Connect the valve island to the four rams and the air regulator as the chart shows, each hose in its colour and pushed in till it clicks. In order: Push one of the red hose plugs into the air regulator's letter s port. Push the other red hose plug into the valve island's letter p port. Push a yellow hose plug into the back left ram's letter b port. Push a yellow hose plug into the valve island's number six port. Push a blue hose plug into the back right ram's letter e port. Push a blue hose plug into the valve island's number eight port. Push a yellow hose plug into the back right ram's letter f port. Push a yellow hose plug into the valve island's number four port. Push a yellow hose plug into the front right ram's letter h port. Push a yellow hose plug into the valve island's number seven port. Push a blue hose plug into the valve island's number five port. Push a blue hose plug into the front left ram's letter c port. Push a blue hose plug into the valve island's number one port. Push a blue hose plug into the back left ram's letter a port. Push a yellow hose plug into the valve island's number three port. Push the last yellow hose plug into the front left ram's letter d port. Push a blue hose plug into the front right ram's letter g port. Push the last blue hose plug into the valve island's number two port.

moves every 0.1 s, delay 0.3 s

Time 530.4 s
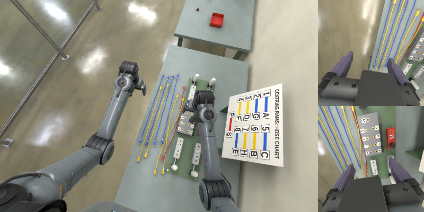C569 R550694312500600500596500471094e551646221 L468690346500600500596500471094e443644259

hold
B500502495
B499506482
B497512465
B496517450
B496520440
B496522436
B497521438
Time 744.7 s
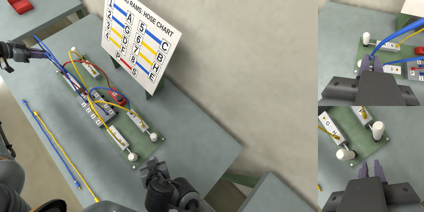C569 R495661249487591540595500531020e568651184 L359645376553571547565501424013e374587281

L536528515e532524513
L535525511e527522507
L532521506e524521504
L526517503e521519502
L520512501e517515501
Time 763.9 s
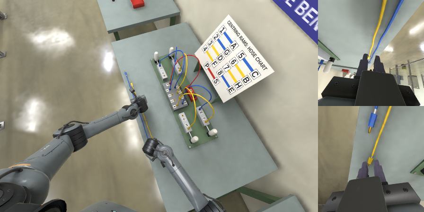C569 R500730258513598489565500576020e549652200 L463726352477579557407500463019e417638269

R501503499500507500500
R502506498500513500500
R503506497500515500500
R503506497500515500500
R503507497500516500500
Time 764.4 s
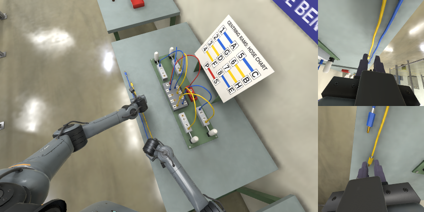C569 R500731257513598488570500571020e549652199 L463726352477579557407500463019e417638269

R503507496500516500500
R502506497500515500500
R503506498501514500500
R502508497501509500500
R502509496
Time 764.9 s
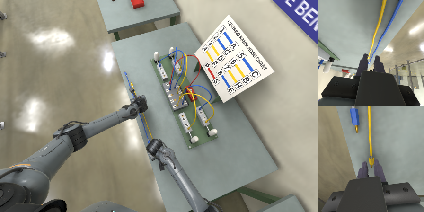C569 R502735255508598484588500547020e548652196 L463726352477579557407500463019e417638269

R501510498
R500510500
R500508501
R500506500
R500504500
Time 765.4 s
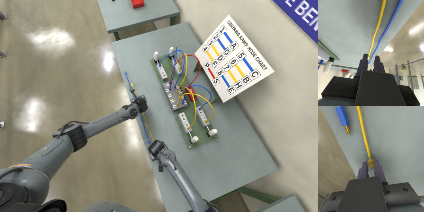C569 R503740254507599484593500537020e548652195 L463726352477579557407500463019e417638269

R500504500
hold
hold
R499499500500500501480
hold
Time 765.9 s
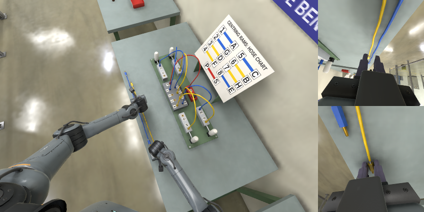C569 R503743254507599484593500538020e548652197 L463726352477579557407500463019e417638269

R500500500
hold
hold
hold
hold
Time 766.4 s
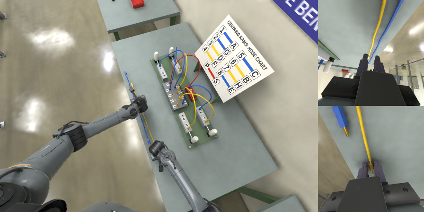C569 R502743254506599484593500538016e548652196 L463726352477579557407500463019e417638269

hold
R501495498
R503489494
R506490484
R510493475
R513496467
R515499463
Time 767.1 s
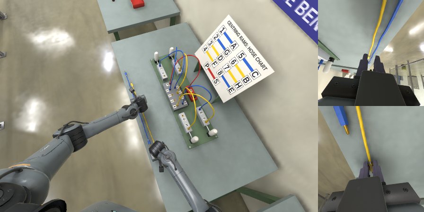C569 R503740253506599485593501538014e549652194 L463726352477579557407500463019e417638269

R513502466
R511504472
R508506481
R505508487
R502508494
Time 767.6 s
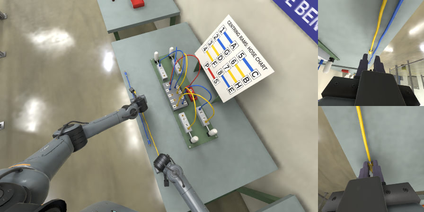C569 R510738236506599484593500538014e558652179 L463726352477579557407500463019e417638269

R501507498500500500515
R501504500500500499506
hold
hold
hold
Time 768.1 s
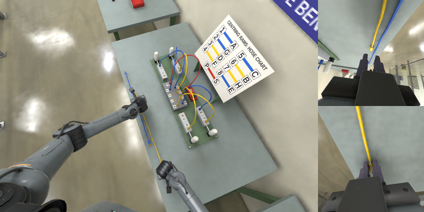C569 R512742230506599484593500538014e562651175 L463726352477579557407500463019e417638269

hold
R499499500
R499494500499500500500
R499488501498500500500
R499481504494500498500
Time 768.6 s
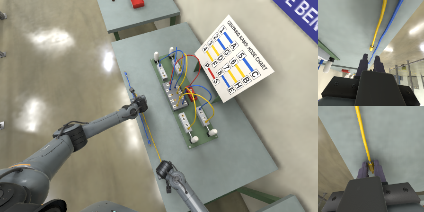C569 R512742230507599484593500538020e562651176 L463726352477579557407500463019e417638269

R498476506489500496500
R496478509488500495500
R496483509489500495500
R497488509492500496500
R497492506494500497500
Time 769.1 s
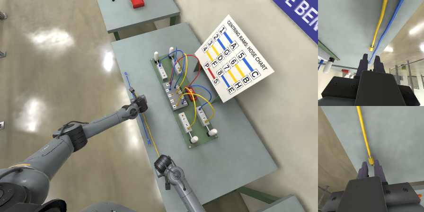C569 R511733232510596473593501537020e555651175 L463726352477579557407500463019e417638269

R498496503
hold
R501500500
hold
hold
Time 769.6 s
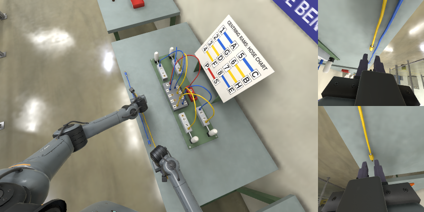C569 R510728235515592463593500537020e546652182 L463726352477579557407500463019e417638269

hold
R502508495495500498500 L496510510503500501500
R504516490491500497500 L492520520505500502500
R505519489490499496500 L491522524506500502500
R504518489490499496500 L492521522506500502500
R503515492492500497500 L494517514505500502500
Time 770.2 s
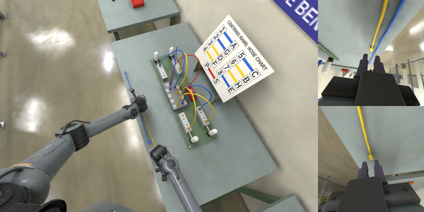C569 R511731234517589458593500537020e545652183 L462730355476577559407500462019e419638270

R502511496495500498500 L498511506503500502500
R501508498 L500507502
R500506499 L502504501501500500500
R500505500500500500500 L501505501
R499503500 L501506500
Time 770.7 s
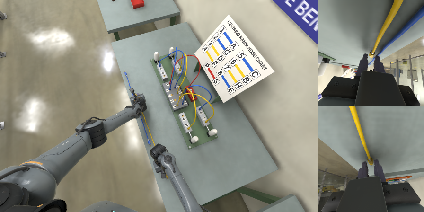C569 R513739229522581446592500538020e542652191 L459739363473571565407499462019e437637273

hold
R500501500 L500501499
hold
R500500500500500500480 L500500500500500500480
hold
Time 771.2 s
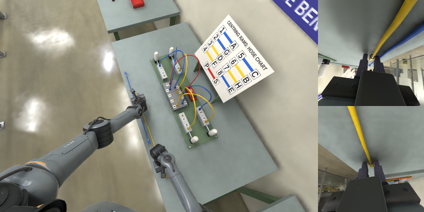C569 R512741229522581446592500538020e541652193 L459741363473571566407500463019e444636273

R500500500
hold
hold
hold
hold
hold
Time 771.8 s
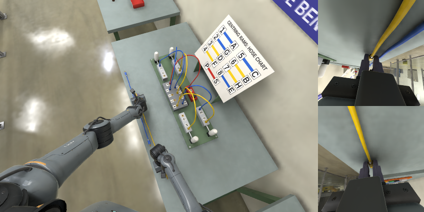C569 R512741229522581446592500538014e541652193 L459741363473571566407500462014e444637273

R500496500503500501500 L500497499497500496500
R500491501507500503500 L501492499495500491500
R499486502510501504500 L500486499494500487500
R501482502511502504500 L502480500493500484500
R502478504512503504500 L503475501493499483500
R502475506512505504500 L504473502494497483500e470500491
R502472508512507504500 L505470504494495483500e480501491
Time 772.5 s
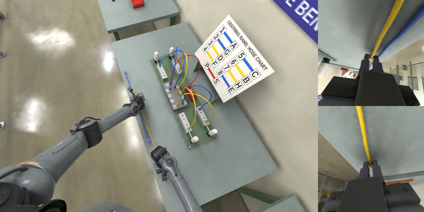C569 R512737230519587454593500537014e545652186 L460737363482577561408508462013e429637273

R503470511512509504500 L506468506494493484500
R503467516513511504500 L506464509494493484500
R504466519513511503500 L507462510493493485500
R504465522514511502500e510498491 L507460511493493486500
R505464526514512501500e513499497 L509460512493493487500
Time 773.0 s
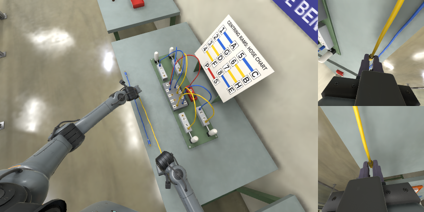C569 R513723234507596474596500527014e552651171 L462722364503586551418531453013e414637269

R506464528514512501500e517500503 L511460514492494489500
R507464530514511501500 L512460515491494490500
R509465533514511500500 L513460516490494490500
R509466535514511499500 L513461516490494491500
R511468538515511498500 L514463517489494492500
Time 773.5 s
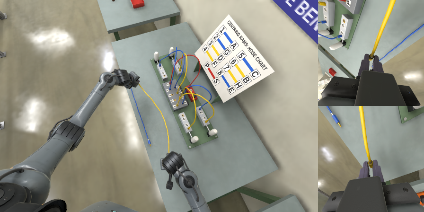C569 R516703246500600499600500505014e559650168 L466700371520589542434544438013e416636272

R513469540515511498500 L515465516489493492500
R514471542514511498500 L517466514488493492500
R513473543513511497500 L518468512488493492500
R514476545514511496500 L519470509488493491500
R516478546514511496500 L521472506488493491500e517467520
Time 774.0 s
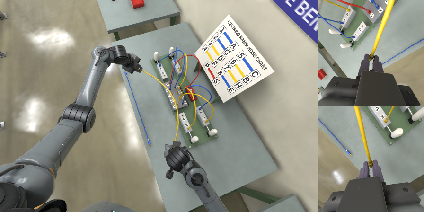C569 R522684266505596527599499483014e573649182 L473679379531591528450541423013e429625287

R515480546513511495500 L523475502488492490500
R514483547512510495500 L523478498488492490500
R514485549512510494500 L523481494489492490500
R514487548512510494500 L524484491490492490500
R513489548511510494500 L525488488491491489500
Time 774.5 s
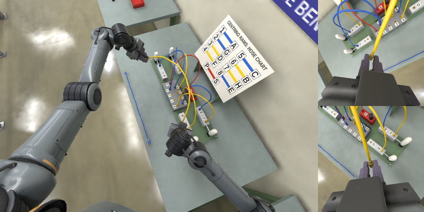C569 R529671291520586547593499462014e586643208 L484663384544589512469528409013e439606300

R512491549510510494500 L526489486492491488500
R510492549510510493500 L525491485492491488500
R510492549510510493500 L526492485493490489500
R511493548507511494500 L527494486494489491500
R512495546505511496500 L527496488494488493500
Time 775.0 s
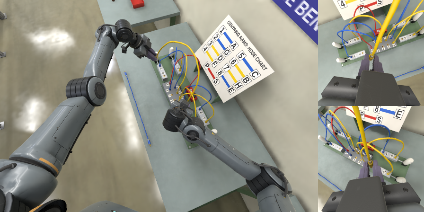C569 R537665318540570559583499444014e589628235 L498654378560580505489515402013e444604300

R513497539503511498500 L523497494495488496500
R515499531501509499500 L518498500496489498500
R513501523500505500500 L513499502497493499500
R510501515500502501500 L508500502498497500500
R505501507
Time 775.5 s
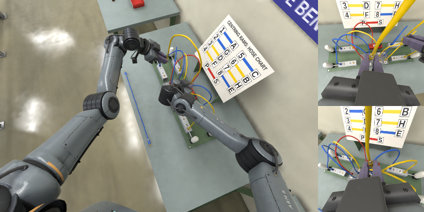C569 R544661344559558556569499428014e577617252 L512651372570571511512504401013e453615292

L501500500
hold
hold
hold
hold
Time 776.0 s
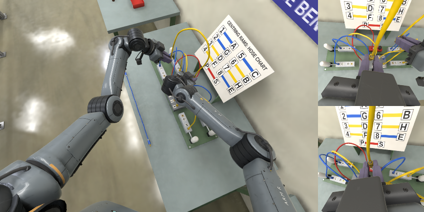C569 R548662351562558553565499424014e573616255 L516651373569571513518500402013e456616290

hold
hold
hold
B499502500
B492510500
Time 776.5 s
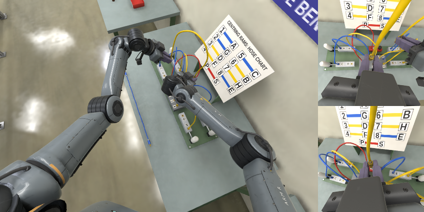C569 R548662351562558553565499424014e574616255 L516651373569571513518500402013e456616290

B483523500
B475535501
B470541501
B470540500
R501500500 B475533500
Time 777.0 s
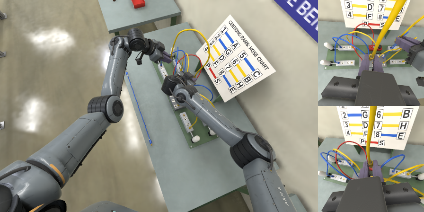C569 R549661351562558553565499424014e573616255 L516651373569571513518500402013e456616290

B484522500
B494510500
hold
hold
hold
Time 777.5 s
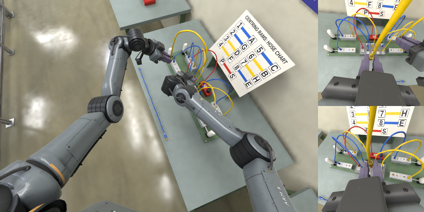C569 R548662351562558553565499424014e574616255 L516651373569571513518500402013e456616290

hold
hold
hold
hold
hold
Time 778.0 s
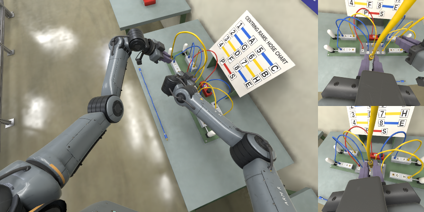C569 R548662351562558553565499424014e574616255 L516651373569571513518500402013e456616290

hold
R500501500 L500501500
R500504500e500504500 L500504500e500504500
R500509500e500510500 L500509500e500510500
R500515500e500516500 L500515500e500515500
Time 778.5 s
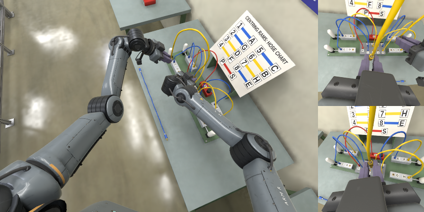C569 R548662351562558553565499424014e574616255 L516651373569571513518500402013e456616290

R500520500e500519500 L500519500e500519500
R500524500e500521500 L500524500e499522499
R500526500e499521500 L500526500e499523499
R500523500e499521500 L500523500e500522499
R500520500e500521500 L500520500e500521500
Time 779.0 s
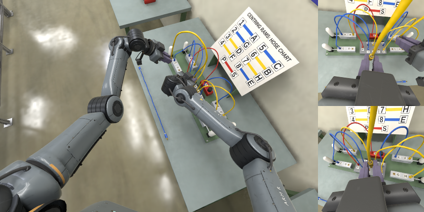C569 R548662351562558553565499424014e573616255 L516651373569571513518500402013e456616290

R500519500e501521500 L500520500e500521500
R500520500e500521500 L500521500e500521500
R500521500e500521500 L500521500e500521500
R500522500e500521500 L500521500e500521500
R500521500e500521500 L500521500e500521500
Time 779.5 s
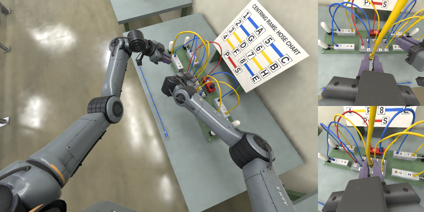C569 R548663351562558553566499424014e573616255 L516652373569571513518500402013e455617290

R500520500e500521500 L500521500e500521500
R500520500e500521500 L500520500e500521500
R500522500e500521500 L500521500e500521500
R500520500e500521500 L500520500e500520500
R500519500e500520500 L500520500e500520500
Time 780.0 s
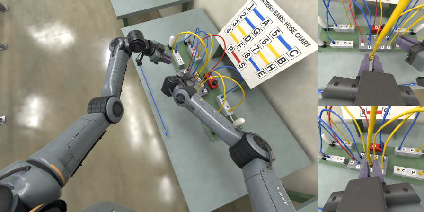C569 R548663351562558553565499424014e573616255 L516653373569571513518500402013e455617290

R500520500e500520500 L500520500e500520500
R500520500e500520500 L500520500e500520500
R500519500e500520500 L500519500e500520500
R500516500e501519500 L500515500e501519501
R500510500e502515500 L500510500e502514501
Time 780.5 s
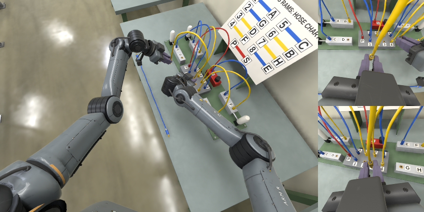C569 R548663351562558553565499424014e573616255 L516653373569571513518500402013e455617290

Re501508500 Le501507501
hold
hold
L500501500
hold
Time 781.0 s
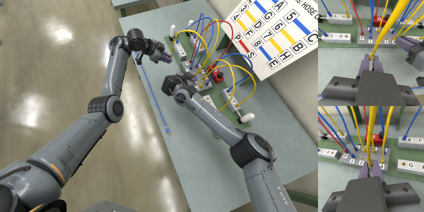C569 R548661351562558553565499424014e574616255 L516651373569571513518500402013e456616290

R500502500 L500501500
R506504505 L501504501
R513507511 L503508501
R517509514 L505510501
R517511515500500500500 L506511502
